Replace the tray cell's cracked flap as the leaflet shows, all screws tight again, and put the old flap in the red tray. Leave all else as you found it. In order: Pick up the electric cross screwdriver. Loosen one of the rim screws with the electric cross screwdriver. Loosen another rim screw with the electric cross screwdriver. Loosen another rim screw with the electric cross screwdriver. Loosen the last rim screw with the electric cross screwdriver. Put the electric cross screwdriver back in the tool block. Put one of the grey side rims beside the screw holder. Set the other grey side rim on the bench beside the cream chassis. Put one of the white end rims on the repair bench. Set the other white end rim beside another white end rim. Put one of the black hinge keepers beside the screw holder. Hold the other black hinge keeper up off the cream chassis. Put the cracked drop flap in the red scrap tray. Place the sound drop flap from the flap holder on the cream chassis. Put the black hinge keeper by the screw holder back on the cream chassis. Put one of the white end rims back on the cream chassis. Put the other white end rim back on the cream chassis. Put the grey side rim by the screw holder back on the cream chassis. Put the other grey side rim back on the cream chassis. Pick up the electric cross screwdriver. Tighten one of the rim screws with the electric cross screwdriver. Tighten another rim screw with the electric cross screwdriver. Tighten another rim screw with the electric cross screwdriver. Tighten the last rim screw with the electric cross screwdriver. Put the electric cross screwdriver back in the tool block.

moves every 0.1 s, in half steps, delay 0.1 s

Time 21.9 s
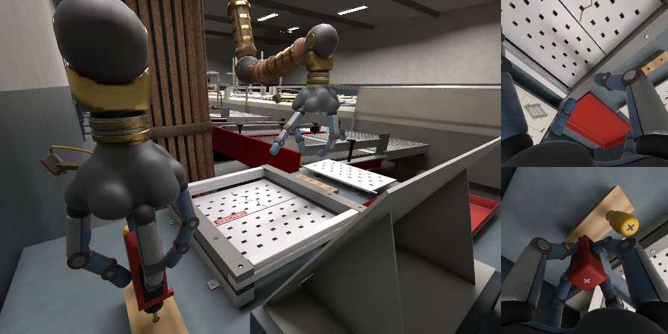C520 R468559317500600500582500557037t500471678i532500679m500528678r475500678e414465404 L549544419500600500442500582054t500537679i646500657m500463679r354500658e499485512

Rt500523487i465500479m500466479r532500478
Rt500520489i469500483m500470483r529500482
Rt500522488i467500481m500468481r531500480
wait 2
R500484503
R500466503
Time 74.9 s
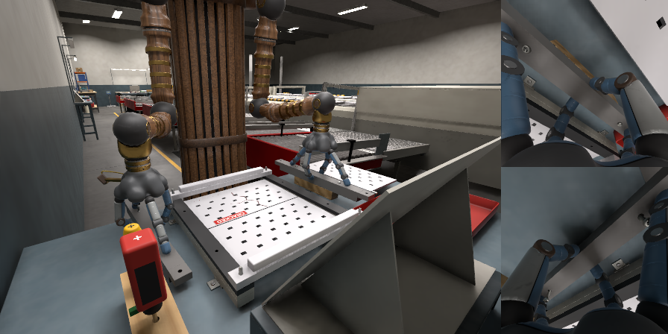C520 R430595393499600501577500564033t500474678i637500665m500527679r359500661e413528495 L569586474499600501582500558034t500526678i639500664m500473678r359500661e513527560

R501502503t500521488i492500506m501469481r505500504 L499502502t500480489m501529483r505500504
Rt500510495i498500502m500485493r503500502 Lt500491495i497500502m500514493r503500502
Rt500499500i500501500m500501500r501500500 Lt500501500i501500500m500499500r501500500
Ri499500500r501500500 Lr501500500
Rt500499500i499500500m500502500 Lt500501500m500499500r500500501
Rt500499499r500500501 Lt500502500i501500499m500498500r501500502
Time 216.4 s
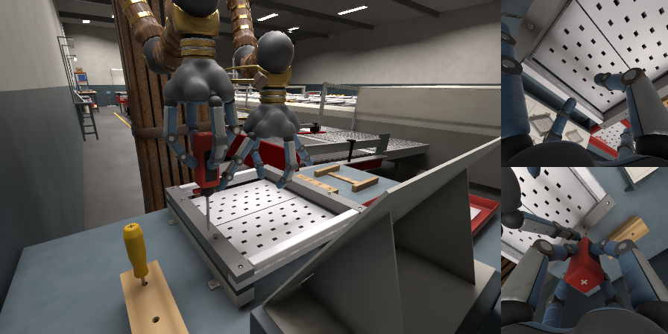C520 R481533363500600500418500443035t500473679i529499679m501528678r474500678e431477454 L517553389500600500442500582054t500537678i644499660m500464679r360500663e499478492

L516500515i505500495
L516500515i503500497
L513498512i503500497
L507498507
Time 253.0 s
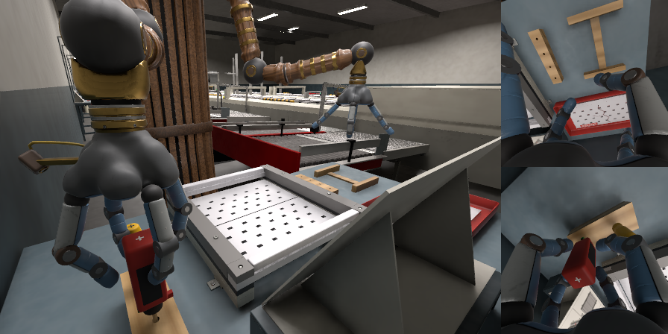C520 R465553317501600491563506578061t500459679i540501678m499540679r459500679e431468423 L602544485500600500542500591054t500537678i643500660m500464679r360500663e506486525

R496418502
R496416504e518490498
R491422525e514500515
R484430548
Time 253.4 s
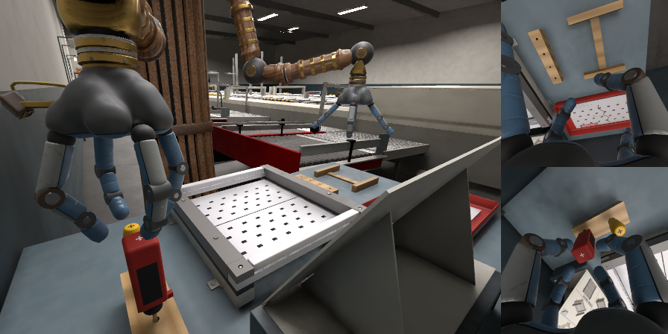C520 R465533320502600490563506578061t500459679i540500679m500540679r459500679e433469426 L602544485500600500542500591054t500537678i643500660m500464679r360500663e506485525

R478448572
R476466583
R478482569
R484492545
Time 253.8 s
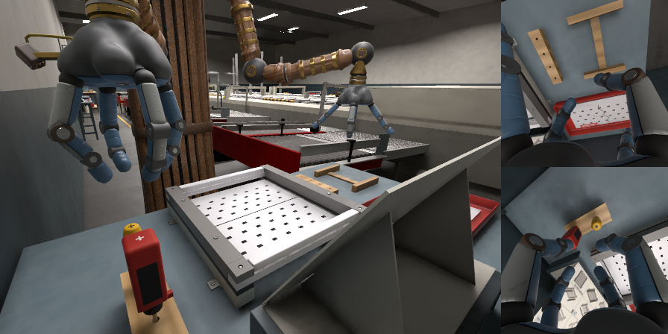C520 R461524334502599490563507578061t500459679i540500679m500540679r459500679e425477439 L602544485500600500542500591054t500537678i643500660m500464679r360500663e506486525

R491498522
hold
hold
hold
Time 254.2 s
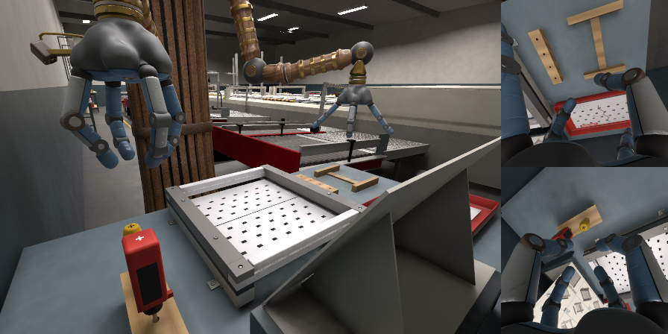C520 R460524338501600491563506578061t500459679i540500679m500540679r459500679e424478440 L602544485500600500542500591054t500537678i643500660m500464679r360500663e506485525

R495498503
hold
hold
hold
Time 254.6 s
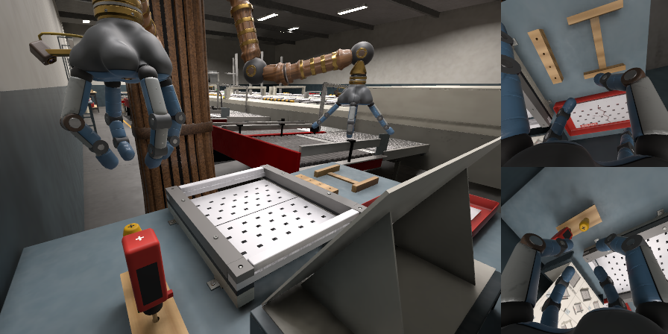C520 R460524338501600491563506578061t500459679i540500679m500540679r459500679e424478440 L602544485500600500542500591054t500537678i643500660m500464679r360500663e506486525

hold
hold
hold
hold
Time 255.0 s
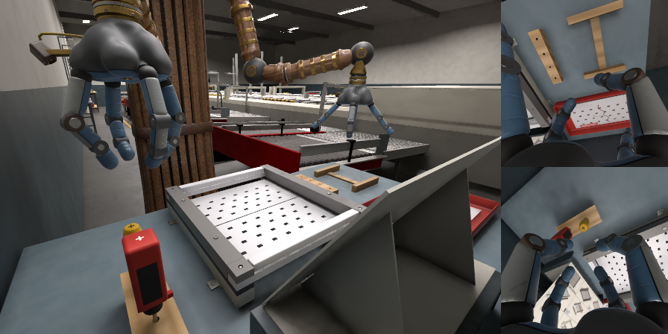C520 R460524338501600491563506578061t500459679i540500679m500540679r459500679e424478440 L602544485500600500542500591054t500537678i643500660m500464679r360500663e506485525

hold
hold
hold
hold
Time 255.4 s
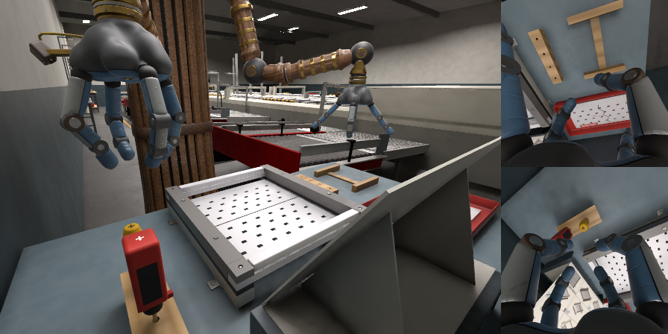C520 R460524338501600491563506578061t500459679i540500679m500540679r459500679e424478440 L602544485500600500542500591054t500537678i643500660m500464679r360500663e506485525

hold
hold
hold
hold
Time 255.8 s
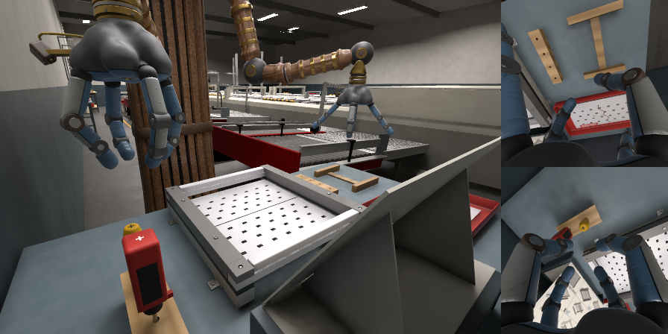C520 R460524338501600491563506578061t500459679i540500679m500540679r459500679e424478440 L602544485500600500542500591054t500537678i643500660m500464679r360500663e506485525

done
